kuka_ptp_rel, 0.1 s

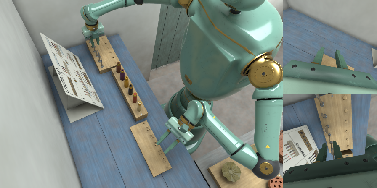R joints 47 60 -41 81 104 -110 -43, 476 -471 908, 0 1 -100, -100 1 0, 21. L joints 45 55 -72 138 37 -113 -54, 438 246 965, 78 19 -60, 25 -97 1, 36. Torso joints 361. Base. Camera 688 425 1814, -28 -45 -85, -89 45 6

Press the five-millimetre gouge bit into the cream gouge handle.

R: PTP_REL {A1 -1.01, A2 -0.83, A3 0.07, A4 -1.28, A5 -1.70, A6 1.87, A7 -1.58}
